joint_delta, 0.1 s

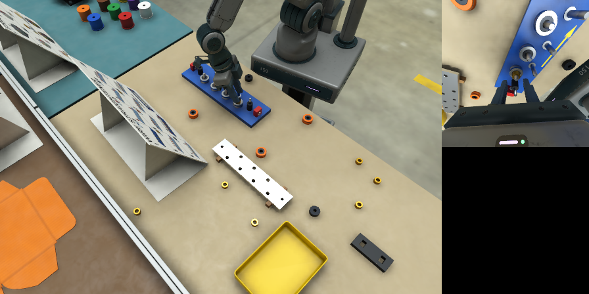R joints 15 17 -6 128 24 50 35, 396 -54 73, -9 34 -94, -96 -27 -1, 34. Torso joints 505. Base. Camera 1035 323 883, -45 -32 -83, -53 85 -4

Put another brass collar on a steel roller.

R463507503444491522579501 B500500500
